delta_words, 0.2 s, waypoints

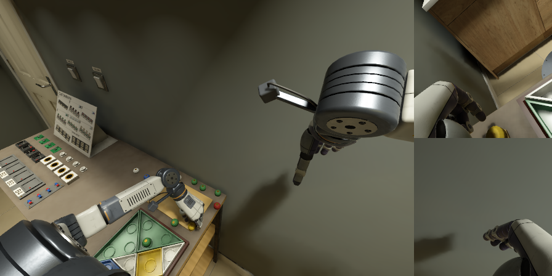R 211 283 275, 0 100 0, 59 0 81, 96, tips 15 -12 123, 21 106 124, 4 106 125, -13 107 122, -28 104 102. L -59 708 353, 0 100 0, -86 0 52, 24, tips 15 -19 124, 15 -74 125, 6 -43 74, -10 -40 66, -22 -39 60. Base. Camera 751, 0 62 78, 100 0 0

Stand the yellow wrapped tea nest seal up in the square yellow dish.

R right 0 L down 13 tipaway 0 open 1t500501500i500499500m500500499r500500499l500500500 B500500500
